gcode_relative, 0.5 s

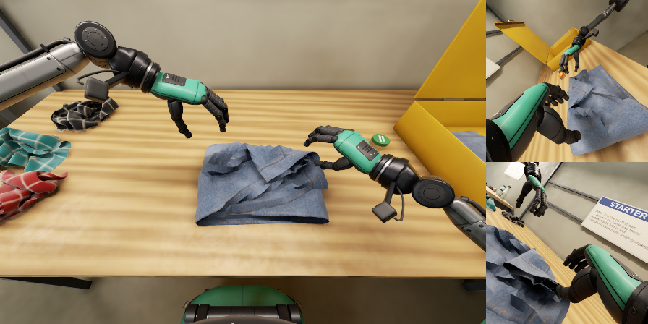R 458 -188 934, 53 42 -73, 58 45 68, 44, tips 15 19 124, 21 77 125, 4 79 125, -12 76 122, -28 78 110. L 470 90 1003, 2 -21 -98, -9 97 -21, 69, tips 15 -5 125, 21 -89 125, 4 -89 126, -13 -90 122, -27 -91 109. Base. Head 0 42. Camera 145 0 1274, 64 0 -77, 0 -100 0

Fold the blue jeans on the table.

T1 G91 G1 X-0.3 Y7.0 Z-21.0 A2.5 B-3.2 C-0.6 S28.0
T1 M100 (thumb) -0.9 -1.7 0.7
T1 M100 (index) 0.0 -3.9 -0.2
T1 M100 (middle) 0.0 -3.9 -0.1
T1 M100 (ring) 0.0 -4.9 0.0
T1 M100 (little) -0.1 -5.0 0.0
T2 G91 G1 X0.0 Y0.0 Z0.0 A0.0 B0.0 C0.0 S69.7
